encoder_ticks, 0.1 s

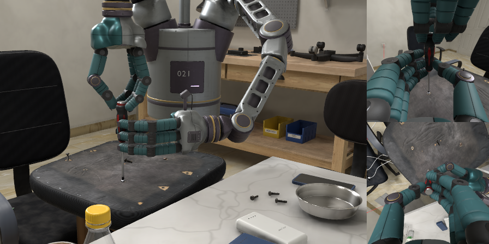R joints 17 55 22 75 -45 60 -84, 819 -255 208, 0 0 -100, -28 96 0, 17, tips 0 -21 231, 37 7 232, 0 25 234, -37 20 235. L joints 24 104 42 51 32 52 -47, 836 -235 112, 18 -98 0, -98 -18 0, 18, tips 0 29 231, 37 -23 235, 0 -18 235, -37 -12 235. Torso joints 175. Camera 2074 -177 461, -97 8 -25, 8 100 1
2239,2674,2302,2896,1530,2730,1094,17,0,-21,231,37,7,232,0,25,234,-37,20,235,2322,3233,2529,2624,2416,2642,1518,18,0,29,231,37,-23,235,0,-18,235,-37,-12,235,175

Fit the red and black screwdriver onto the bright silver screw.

2255,2684,2330,2890,1506,2742,1006,2,0,-10,227,37,7,232,0,20,233,-37,12,232,2322,3231,2529,2627,2416,2640,1520,14,0,27,231,37,-23,234,0,-16,234,-37,-7,233,174
